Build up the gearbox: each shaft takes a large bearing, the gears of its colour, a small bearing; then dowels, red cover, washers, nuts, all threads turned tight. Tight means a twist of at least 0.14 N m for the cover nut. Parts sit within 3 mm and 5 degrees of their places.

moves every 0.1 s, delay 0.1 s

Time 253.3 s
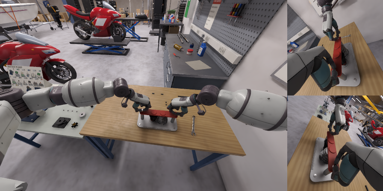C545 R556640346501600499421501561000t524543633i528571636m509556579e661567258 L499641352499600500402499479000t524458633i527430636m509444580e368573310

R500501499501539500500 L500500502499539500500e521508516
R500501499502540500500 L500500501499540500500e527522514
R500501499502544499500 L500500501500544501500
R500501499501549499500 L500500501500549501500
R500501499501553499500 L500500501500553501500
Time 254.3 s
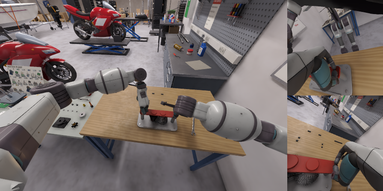C545 R556640345499600500552500585000t524543633i528571636m509556579e647590270 L500641351500600500468501595000t524458633i527430636m509444579e398579328

R500501501500500499500t502507497i501492496 Lt501493497i501508496
Rt500503499i500497499 Lt500497499i500503499
Rt500499500i500501500 Lt500501500i500499500
hold
Rt500499500 Li500499500
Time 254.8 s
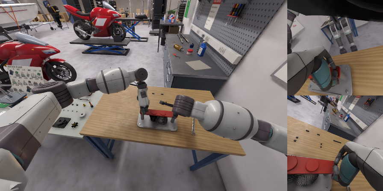C545 R556640345500600500553500585000t524543633i528571636m509556579e646591271 L500641351499600500469500595001t524458633i527430636m509444579e399579329

Rt500498500i500502500 Lt500502500i500499500
Rt500497500i500503500 Lt500503500i500497500
Rt500495500i499504500 Lt500504500i499493500m500501503
Rt500497500i499504500m500499502 Lt500502500i499494499m500501507
Rt500499500m500499507 Lt500499500i499497499m500500507
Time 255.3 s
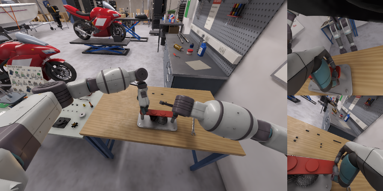C545 R556641345500600500553500585005t524539633i528575636m509556579e646591271 L500641351499600500469500595006t524461633i527426636m509445579e399579328

R500500500500498500500t500501500m500498509 L500500500500499500500i500500499m500500508
R500500500500482500500m500499509 L500500500500483500500m500500507
R500500501499462500500t500501500m500500507 L500500501501462500500e466503481
R500500500499448500500 L498500501501448499500m500500503
R499499500500445501500e532464464 L498499500500445499500e451499470
